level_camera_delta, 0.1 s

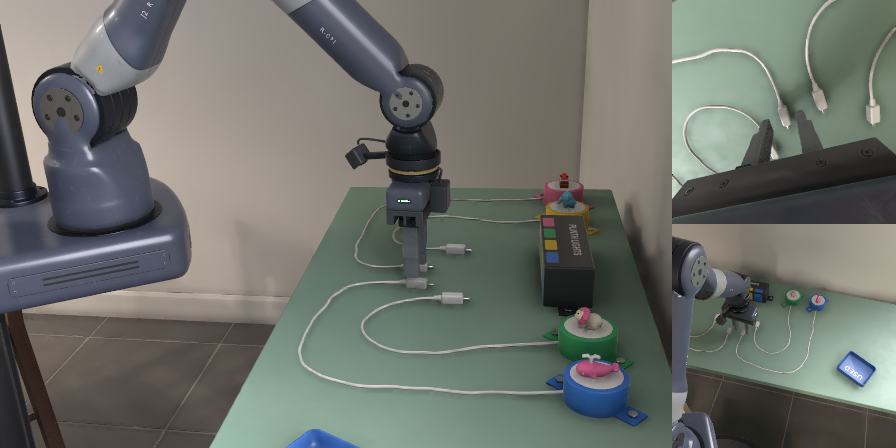R 79 453 989, -1 100 0, 30 0 95, 32. Base. Camera 492, -2 37 93, 100 6 0

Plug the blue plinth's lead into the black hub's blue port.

R501518500500500500500 B500500500
